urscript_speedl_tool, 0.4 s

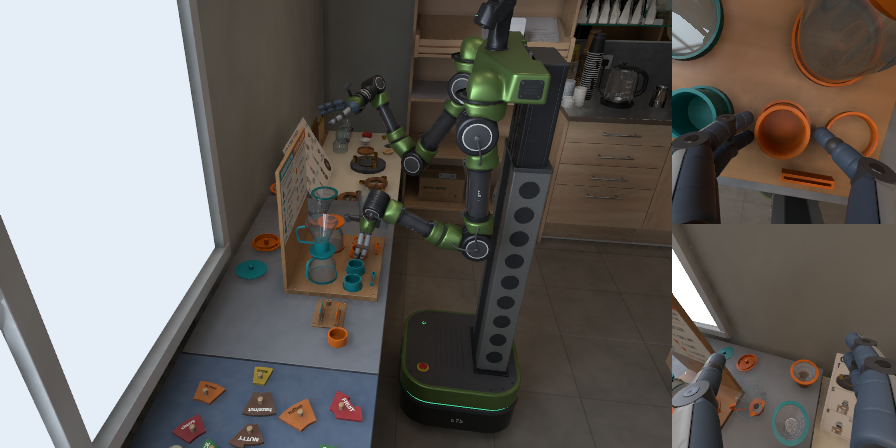R -38 678 1915, -91 34 -25, -27 0 96, 126, tips 0 -75 146, 12 74 147, -12 74 147. L 77 1030 1521, -23 97 -1, 7 3 100, 66, tips 0 42 145, 12 -41 147, -12 -41 147. Base. Camera 1075, 0 52 85, 100 1 0

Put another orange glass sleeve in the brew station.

speedl(in_tool([0.000, 0.000, 0.000, 0.00, 0.00, 0.00]), a=5) # right
rq_move(0) # right
set_thumb([0.000, 0.000, 0.000]) # right
set_index([0.000, 0.000, 0.000]) # right
set_middle([0.000, 0.000, 0.000]) # right
speedl(in_tool([0.003, -0.003, -0.059, 0.01, 0.00, -0.02]), a=5) # left
rq_move(118) # left
set_thumb([0.000, 0.000, 0.000]) # left
set_index([0.000, 0.000, 0.000]) # left
set_middle([0.000, 0.000, 0.000]) # left
set_base([0.000, 0.000, 0.000])
